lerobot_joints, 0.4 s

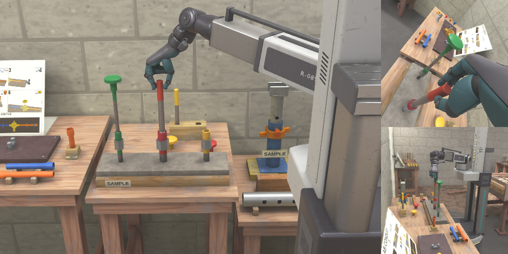R joints -45 99 147 20 -68 -36, 494 551 1086, 0 -1 -100, 20 98 -1, 19, tips 15 31 122, 24 64 123, 6 65 122, -9 32 79, -18 32 70. Torso joints 695. Base. Camera -830 449 1566, 90 1 -43, 0 -100 -2
{"j1.pos": -45.2, "j2.pos": 98.6, "j3.pos": 146.9, "j4.pos": 20.1, "j5.pos": -68.0, "j6.pos": -35.5, "grip.pos": 21, "thumb_x.pos": 15.0, "thumb_y.pos": 30.5, "thumb_z.pos": 121.8, "index_x.pos": 23.7, "index_y.pos": 64.5, "index_z.pos": 122.9, "middle_x.pos": 6.2, "middle_y.pos": 64.9, "middle_z.pos": 122.5, "ring_x.pos": -8.5, "ring_y.pos": 31.8, "ring_z.pos": 78.5, "little_x.pos": -18.0, "little_y.pos": 32.0, "little_z.pos": 70.0, "t1.pos": 694.8, "forward.pos": 0.0, "left.pos": 0.0, "turn_left.pos": 0.0}

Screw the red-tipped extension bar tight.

{"j1.pos": -47.3, "j2.pos": 98.7, "j3.pos": 132.9, "j4.pos": 10.5, "j5.pos": -63.9, "j6.pos": -17.7, "grip.pos": 0, "thumb_x.pos": 18.0, "thumb_y.pos": 54.3, "thumb_z.pos": 111.9, "index_x.pos": 21.7, "index_y.pos": 52.9, "index_z.pos": 119.9, "middle_x.pos": 5.7, "middle_y.pos": 54.3, "middle_z.pos": 118.1, "ring_x.pos": -8.5, "ring_y.pos": 30.9, "ring_z.pos": 74.5, "little_x.pos": -16.5, "little_y.pos": 31.0, "little_z.pos": 65.8, "t1.pos": 694.8, "forward.pos": 0.0, "left.pos": -0.1, "turn_left.pos": 0.0}
